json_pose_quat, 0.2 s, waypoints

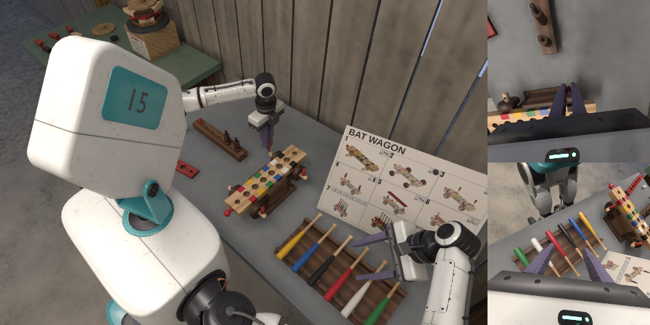R 414 -319 151, -23 52 -82, 70 68 24, 73. L 589 171 121, -1 0 -100, 100 -1 -1, 12. Base. Camera 2 -402 987, 41 50 -76, 71 -70 -9
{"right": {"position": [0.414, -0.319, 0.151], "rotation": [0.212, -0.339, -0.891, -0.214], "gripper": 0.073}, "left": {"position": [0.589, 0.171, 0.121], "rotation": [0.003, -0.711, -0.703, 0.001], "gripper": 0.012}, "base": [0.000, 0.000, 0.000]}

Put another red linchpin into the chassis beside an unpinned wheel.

{"left": {"position": [0.591, 0.156, 0.120], "rotation": [0.000, -0.711, -0.703, 0.001], "gripper": 0.000}}
